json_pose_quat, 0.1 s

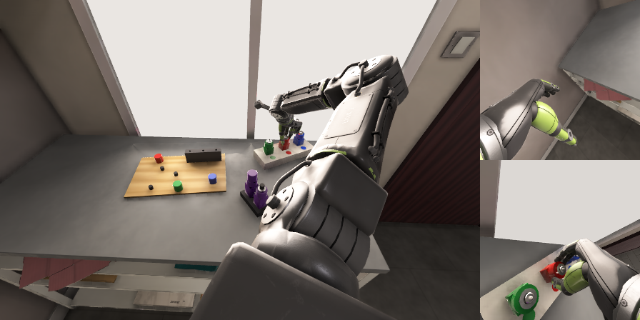R 206 -779 88, -3 -3 -100, -18 -98 4, 29, tips 12 24 124, 24 67 125, 6 68 125, -10 43 56, -22 42 51. L 580 111 231, 0 0 -100, -100 0 0, 96, tips 15 12 123, 21 -106 124, 4 -106 125, -13 -107 122, -28 -104 102. Base. Head -63 41. Camera 60 -78 570, 35 -67 -66, -89 -46 0
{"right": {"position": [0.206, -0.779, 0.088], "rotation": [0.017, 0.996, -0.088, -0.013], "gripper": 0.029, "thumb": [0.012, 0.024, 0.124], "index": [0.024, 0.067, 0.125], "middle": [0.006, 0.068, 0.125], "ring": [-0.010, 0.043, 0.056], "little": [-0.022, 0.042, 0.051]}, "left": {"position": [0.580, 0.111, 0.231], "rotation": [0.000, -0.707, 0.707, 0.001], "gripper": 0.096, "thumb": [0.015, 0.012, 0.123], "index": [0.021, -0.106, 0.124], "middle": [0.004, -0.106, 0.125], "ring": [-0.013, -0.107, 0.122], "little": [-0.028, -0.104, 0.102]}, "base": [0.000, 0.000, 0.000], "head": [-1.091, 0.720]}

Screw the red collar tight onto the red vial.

{"right": {"position": [0.206, -0.779, 0.087], "rotation": [0.014, 0.987, -0.157, -0.016], "gripper": 0.014, "thumb": [0.018, 0.049, 0.117], "index": [0.022, 0.054, 0.121], "middle": [0.005, 0.055, 0.120], "ring": [-0.011, 0.044, 0.055], "little": [-0.021, 0.041, 0.051]}, "head": [-1.090, 0.719]}
